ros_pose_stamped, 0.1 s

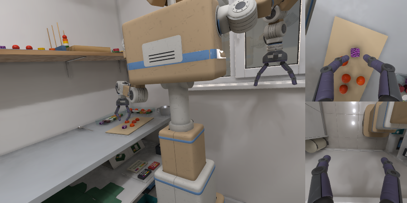R 248 -383 262, 0 0 -100, 0 100 0, 126, tips 0 -74 146, 0 74 147. L 41 469 77, -17 -3 -99, -48 88 6, 35, tips 0 26 146, 0 -25 147. Base. Camera -714 -370 381, 79 59 -18, 58 -81 -12
right_pose: {position: {x: 0.2479, y: -0.3830, z: 0.2618}, orientation: {x: 0.000, y: -1.000, z: -0.001, w: 0.001}}
right_gripper: {position: 0.1261}
right_thumb: {thumb_x: 0.0000, thumb_y: -0.0744, thumb_z: 0.1461}
right_index: {index_x: 0.0000, index_y: 0.0736, index_z: 0.1467}
left_pose: {position: {x: 0.0406, y: 0.4688, z: 0.0766}, orientation: {x: 0.248, y: -0.965, z: -0.008, w: 0.084}}
left_gripper: {position: 0.0349}
left_thumb: {thumb_x: 0.0000, thumb_y: 0.0261, thumb_z: 0.1458}
left_index: {index_x: 0.0000, index_y: -0.0254, index_z: 0.1468}
base: {forward: 0.0000, left: 0.0000, turn_left: 0.000}

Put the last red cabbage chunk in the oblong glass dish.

right_pose: {position: {x: 0.2479, y: -0.3831, z: 0.2618}, orientation: {x: 0.000, y: -1.000, z: -0.001, w: 0.001}}
left_pose: {position: {x: 0.0409, y: 0.4695, z: 0.0640}, orientation: {x: 0.240, y: -0.967, z: -0.009, w: 0.084}}
left_gripper: {position: 0.0418}
left_thumb: {thumb_x: 0.0000, thumb_y: 0.0291, thumb_z: 0.1458}
left_index: {index_x: 0.0000, index_y: -0.0294, index_z: 0.1468}
